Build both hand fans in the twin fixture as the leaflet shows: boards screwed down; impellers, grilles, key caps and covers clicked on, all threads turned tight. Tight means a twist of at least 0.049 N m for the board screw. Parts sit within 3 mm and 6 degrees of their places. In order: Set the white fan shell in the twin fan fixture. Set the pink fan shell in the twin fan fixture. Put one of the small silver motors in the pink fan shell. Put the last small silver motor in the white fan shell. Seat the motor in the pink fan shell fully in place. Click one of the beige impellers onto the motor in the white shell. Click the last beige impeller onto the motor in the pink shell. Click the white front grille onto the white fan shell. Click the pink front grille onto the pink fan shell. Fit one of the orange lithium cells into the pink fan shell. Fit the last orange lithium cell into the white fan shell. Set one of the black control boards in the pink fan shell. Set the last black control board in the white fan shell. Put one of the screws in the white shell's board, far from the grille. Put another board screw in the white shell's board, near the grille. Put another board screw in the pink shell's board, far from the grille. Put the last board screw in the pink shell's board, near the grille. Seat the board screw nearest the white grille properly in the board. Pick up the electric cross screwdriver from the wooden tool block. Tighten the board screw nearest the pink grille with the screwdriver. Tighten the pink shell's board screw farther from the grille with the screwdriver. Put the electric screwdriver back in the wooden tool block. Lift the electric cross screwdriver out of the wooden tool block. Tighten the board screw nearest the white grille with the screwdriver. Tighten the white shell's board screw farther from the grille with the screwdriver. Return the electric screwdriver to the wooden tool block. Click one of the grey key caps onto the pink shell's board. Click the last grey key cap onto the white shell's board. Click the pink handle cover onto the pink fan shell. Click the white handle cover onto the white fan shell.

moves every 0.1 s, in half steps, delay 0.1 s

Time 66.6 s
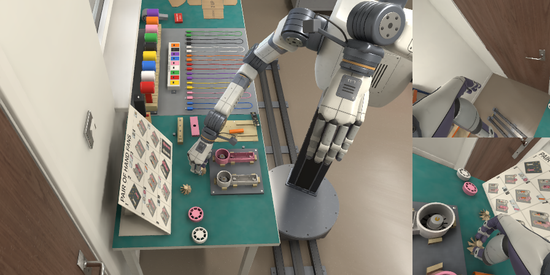C553 R504830454500600499439500421014t515532624i523562625m506561625r490540566l478539559e560757541 L562648361500600500542500591096t515512623i521394624m504394625r487393622l472396602e646636393

Rt500504500i500496500m500495500
Rt499500500i500496500m500501500
Ri500496501m500501500
Rt500502499i500499500m500499499
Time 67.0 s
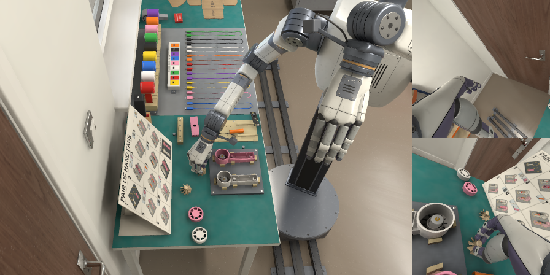C553 R504830454500600499439500421011t515533625i523558625m506560626r490540566l478539559e560757541 L562648361500600500542500591096t515512623i521394624m504394625r487393622l472396602e646636393

Rt501511497i500497499m500494498r500500499
Rt502518495i499495497m499491497r500500497l501500497
Rt502517494i499494497
Rr500500497
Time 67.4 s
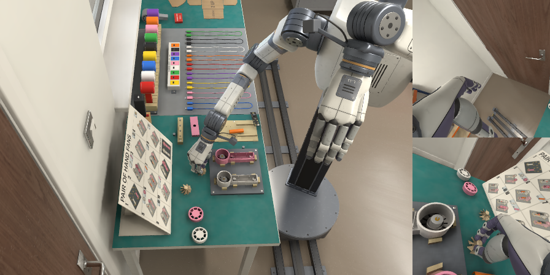C553 R504830455500600499439500421007t516536624i524557625m506559625r490540565l479539558e560757541 L562648361500600500542500591096t515512623i521394624m504394625r487393622l472396602e646636393

Ri498493497m500491496r500500497l501501497
Rr500500497
Rt501515495m500490496r500500497
Rr500500497l500500498
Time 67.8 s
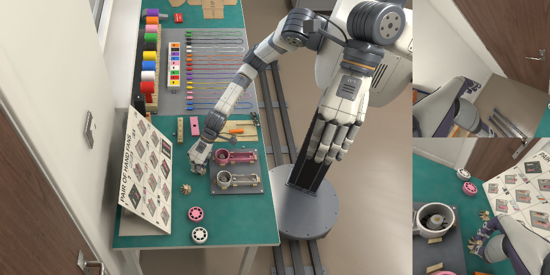C553 R504830454500600499439500421007t516536624i523557625m506559625r490540561l479540555e560757541 L562648361500600500542500591096t515512623i521394624m504394625r487393622l472396602e646636393

R500498500t501516495l500500498
R500484500t501517494i499492498r500501497l500500498
R504466498l500501498
R515446491t500518493i499492497m499490495
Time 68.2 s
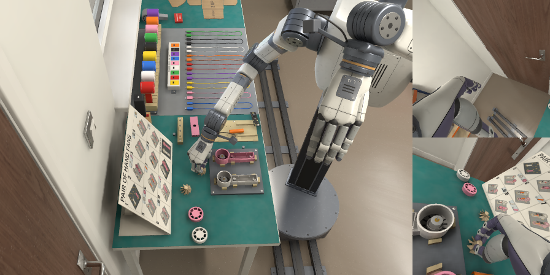C553 R504828454500600499439500421007t516536624i524557625m506559626r490540558l479540552e560757541 L562648361500600500542500591096t515512623i521394624m504394625r487393622l472396602e646636393

R532434483500498500500r500501499
R555434470500494500500m500489495l500501499
R574444460500494500500t501519493i498492497r499501499
R586466451500494500500r499501499
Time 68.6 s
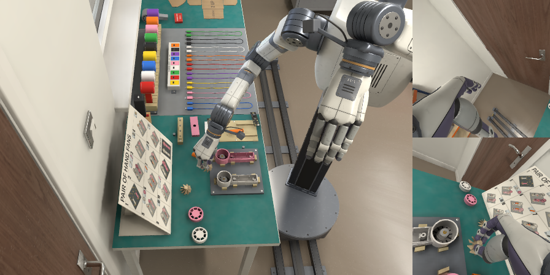C553 R512816450500600499441499420006t516537624i524557625m506559625r490541557l478541551e562756543 L562648362500600500542500591096t515512623i521394624m504394625r487393622l472396602e646636393

R586488451500494500500r499502499
R567506462t500520492m499488494
R542514477
R519512490498498499500
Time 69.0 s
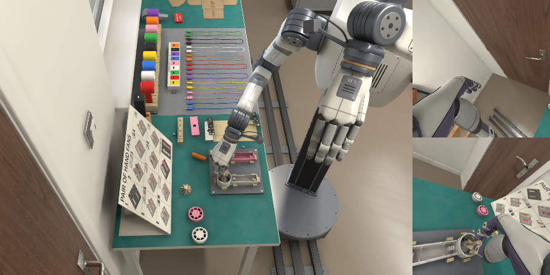C553 R527814442500600499443499418006t516537624i524557625m507559626r490543556l478542550e571760539 L562648361500600500542500591096t515512623i521394624m504394625r487393622l472396602e646636393

R505506497
hold
hold
hold
R497510497503500500500
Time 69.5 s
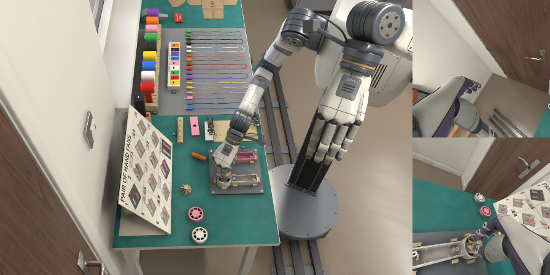C553 R528815441500600499444499417006t516537624i524557625m507559626r489543556l478542550e573761538 L561648362500600500542500591096t515512623i521394624m504394625r487393622l472396602e646636393

R494520495
R494524495
R497522497
R500514500
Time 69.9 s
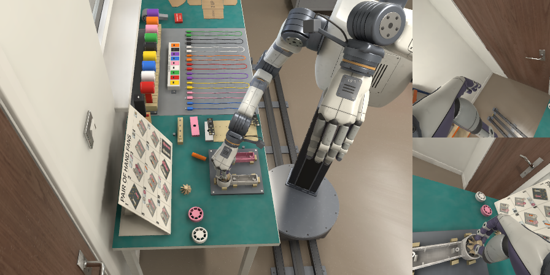C553 R527818441500600500444500417006t516537624i524557625m507559626r489543556l478542550e572762537 L562648361500600500542500591096t515512623i521394624m504394625r487393622l472396602e646636393

hold
hold
hold
hold
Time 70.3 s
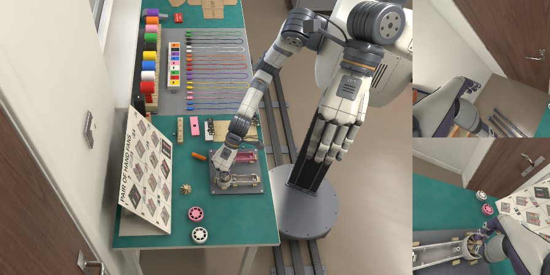C553 R527820440500600500444500417006t516537624i524557625m506559626r489543556l478542550e572762536 L562648361500600500542500591096t515512623i521394624m504394625r487393622l472396602e646636393

R500506500
R500512500
R500518500t500519493i498491497
R502520501
R500526503
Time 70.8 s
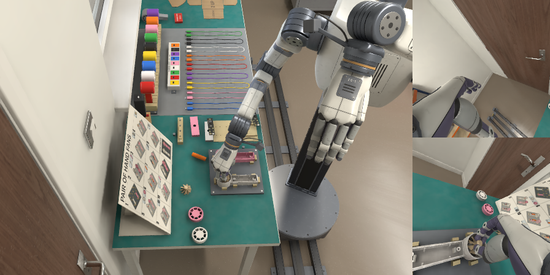C553 R527821440500600499444499417006t516536624i524556625m506558625r489543556l478542550e572762536 L562647362500600500542500591096t515512623i521394624m504394625r487393622l472396602e646636393

R499530502
R499530502t501521492i498493497m499490496
hold
R499530502
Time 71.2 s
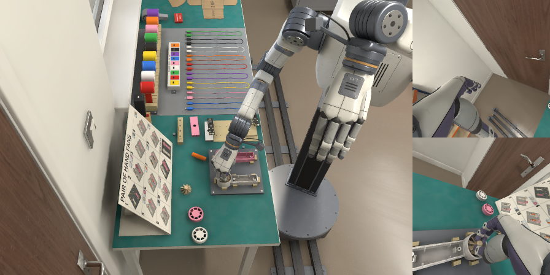C553 R527821440499600499444499417006t516536624i523555625m506558625r489543556l478542550e573762536 L563647362500600500542500591096t515512623i521394624m504394625r487393622l472396602e646636393

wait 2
R499520502
R499512502
R497506500
R499498502t501516494i499494498m500492497
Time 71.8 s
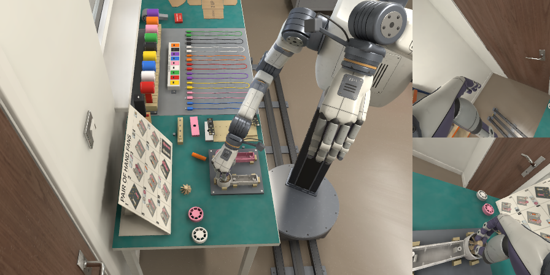C553 R527821440500600500444500417006t515536624i523556624m505558625r489543556l478542550e573762536 L562648362500600500542500591096t515512623i521394624m504394625r487393622l472396602e646636393

R499498502t500506498i500498499m500497499
Rt500499500i500501500m500501500
Rt500497500i500503500m500503500
Rt500495500i500505500m500505500
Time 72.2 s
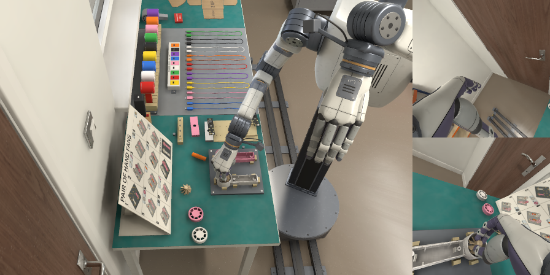C553 R527821440500600500444500417009t516534624i523557625m505559625r489543556l478542550e572762536 L562648361500600500542500591096t515512623i521394624m504394625r487393622l472396602e646636393

Rt499492500i500508500m500508500r500498504l500498504
Rm501506500r500499503l500499503
Rt500497500m501503500r500498507l501498506
Rr500500504l501499503
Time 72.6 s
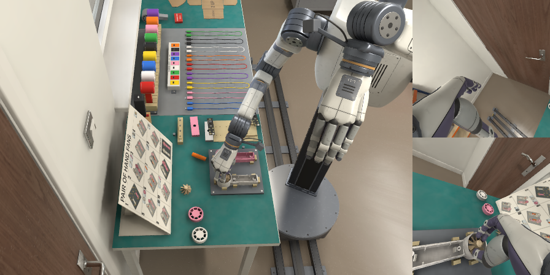C553 R527821441500600500444500417024t515527624i523565625m506567625r490542559l478540553e572762536 L562648361500600500542500591096t515512623i521394624m504394625r487393622l472396602e646636393

Rr500500504l500500502
Rr500500502l500500502
Rr500500502
Rr500500502
Rl501500502
R493494499t500498500i500502500m500502500r500499501
R484482497
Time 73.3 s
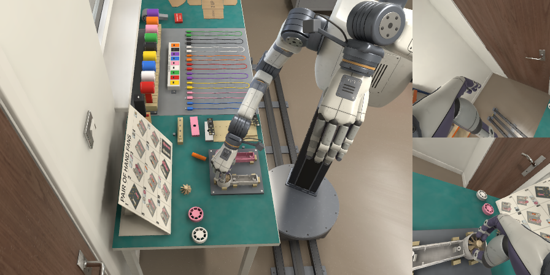C553 R527821441500600500444500417024t515527624i523566625m506567625r490541565l478539558e572762536 L562648361500600500542500591096t515512623i521394624m504394625r487393622l472396602e646636393

R461478491500502500500r500499501
R429488483500504500500
R404498478500504500500
R391500476500504500500
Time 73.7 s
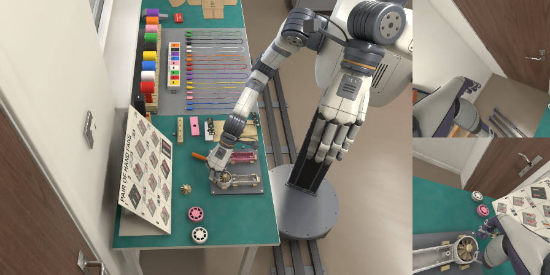C553 R520818439500600500443500418028t515526624i523568625m506568625r490540566l479539559e566762534 L562647362500600500542500591096t515512623i521394624m504394625r487393622l472396602e646636393

R391500476500504500500
R394498478500506500500
R411498482
R433498487499504502500
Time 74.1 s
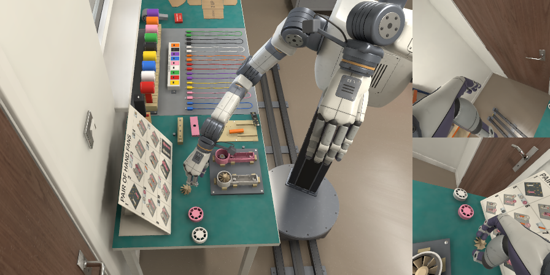C553 R499818434501600500440501420028t515526624i523568625m506569625r490540566l479539559e552761526 L561648361500600500542500591096t515512623i521394624m504394625r487393622l472396602e646636393

R461500491
R483500496
hold
hold
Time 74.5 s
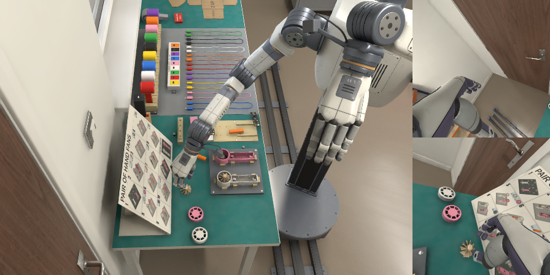C553 R489817432500600500439500421028t515526624i523568625m506569625r490540566l479539559e546760522 L561648361500600500542500591096t515512623i521394624m504394625r487393622l472396602e646636393

hold
R500518500
R498536499
R498550499
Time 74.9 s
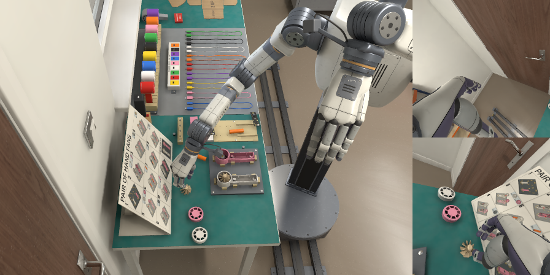C553 R489818432500600500439500421028t515526624i523568625m506569625r490540566l479539559e546760522 L562648361500600500542500591096t515512623i521394624m504394625r487393622l472396602e646636393

R500552500
R499544502502500501500
R499530502
R500514500
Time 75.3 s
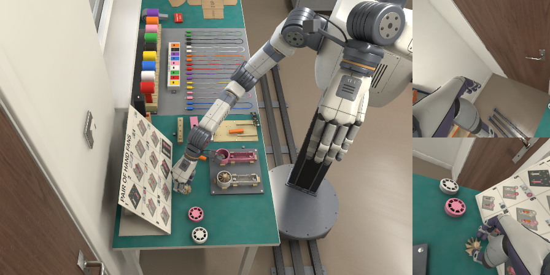C553 R489828432500600500439500421028t515526624i523568625m506569625r490540566l479539559e547762519 L562648361500600500542500591096t515512623i521394624m504394625r487393622l472396602e646636393

hold
hold
Rt500505500i500497500m500495500
hold
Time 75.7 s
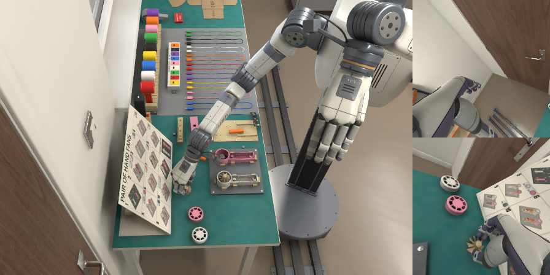C553 R489830432500600500439500421028t515526624i523568625m506568625r490540566l479539559e547762518 L562648361500600500542500591096t515512623i521394624m504394625r487393622l472396602e646636393

Rm500495500
Rt500504500i500497500m500495500
Rt500503500i500497500m500495500
Rt500503500m500495500
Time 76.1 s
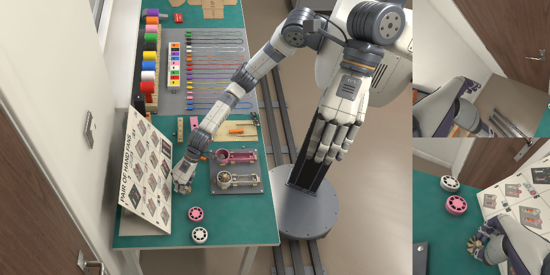C553 R489830432500600500439500421017t515531624i523564625m506562625r490540566l479539559e547762518 L562648361500600500542500591096t515512623i521394624m504394625r487393622l472396602e646636393

Rt500504500i500497500m500495500
Ri500497501m500495500
Rt500499500i500497501m500500499
R500502500i500496500
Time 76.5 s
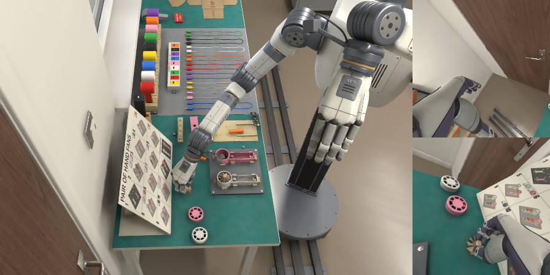C553 R489830432500600500439500421011t515533625i523561626m506558626r490540566l479539559e547762518 L562648361500600500542500591096t515512623i521394624m504394625r487393622l472396602e646636393

Ri500494500m500501499
Ri500494500
Rt500502499i500499499
Rt501510498i499498498m500497499r500500499l500500499
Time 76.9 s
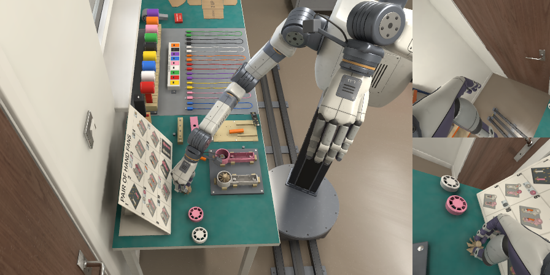C553 R489830432500600500439500421012t515531625i524556626m506559625r490540566l479539559e547762518 L562648361500600500542500591096t515512623i521394624m504394625r487393622l472396602e646636393

Rt501516496i499496498m500494498r500500497l500500497
Rt502517495i499493497m499493497
Rt501513496r500500497
Rt501513496i498490497m499493497r500500497l501501498
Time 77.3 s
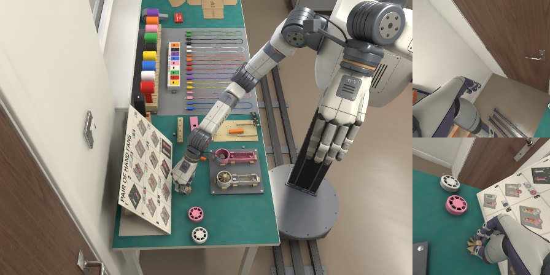C553 R489830432500600500439500421008t515535624i524557625m506558625r490540563l478540557e547762518 L562648361500600500542500591096t515512623i521394624m504394625r487393622l472396602e646636393

Rl501501498
Rr500500497l501501498
hold
Rt502514495r500501497l500500498
R500490500
